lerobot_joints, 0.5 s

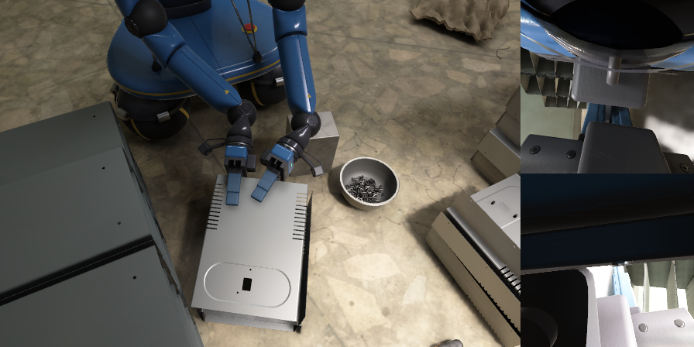R joints -32 12 53 -83 -56 18, 586 -115 191, 83 -46 -33, 28 -17 94, 17. L joints -13 22 34 -76 45 -29, 602 -56 196, 52 -81 -25, -19 17 -97, 11. Torso joints 117. Camera 1028 -248 941, -53 24 -81, 41 91 0
{"right_j1.pos": -32.2, "right_j2.pos": 11.5, "right_j3.pos": 53.3, "right_j4.pos": -82.6, "right_j5.pos": -56.5, "right_j6.pos": 18.5, "right_grip.pos": 18, "left_j1.pos": -12.5, "left_j2.pos": 22.1, "left_j3.pos": 34.3, "left_j4.pos": -75.8, "left_j5.pos": 44.6, "left_j6.pos": -29.5, "left_grip.pos": 11, "t1.pos": 117.0}

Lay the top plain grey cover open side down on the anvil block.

{"right_j1.pos": -32.2, "right_j2.pos": 10.7, "right_j3.pos": 55.0, "right_j4.pos": -89.5, "right_j5.pos": -58.3, "right_j6.pos": 21.5, "right_grip.pos": 5, "left_j1.pos": -12.9, "left_j2.pos": 20.8, "left_j3.pos": 39.5, "left_j4.pos": -75.7, "left_j5.pos": 44.4, "left_j6.pos": -25.6, "left_grip.pos": 0, "t1.pos": 117.0}
